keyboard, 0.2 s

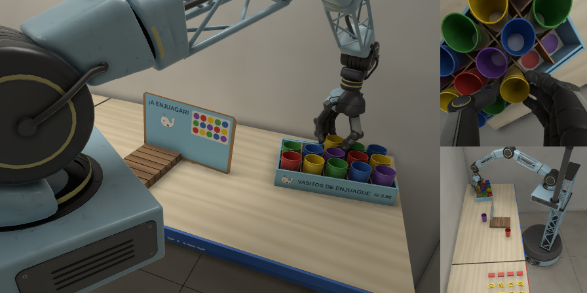R 400 482 947, -2 100 1, -53 -2 85, 50, tips 0 -35 176, 30 31 178, 0 38 178, -30 31 178. Base. Camera 584, 3 49 87, 100 -5 0

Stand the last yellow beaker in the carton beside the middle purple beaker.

> f8 x15 thumb 0 1 0 middle 0 -2 0 ring 0 -1 0
